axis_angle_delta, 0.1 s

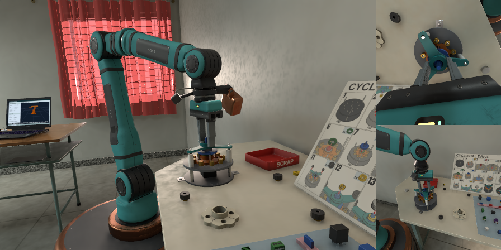R 409 -231 113, 0 1 -100, -60 80 0, 41. Camera 490 -923 282, -19 97 -17, 98 18 -6

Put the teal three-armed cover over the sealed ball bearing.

position: 0.1 0.1 -0.4; rotation: -0.76 0.64 0.08 0.3; gripper: 3.1
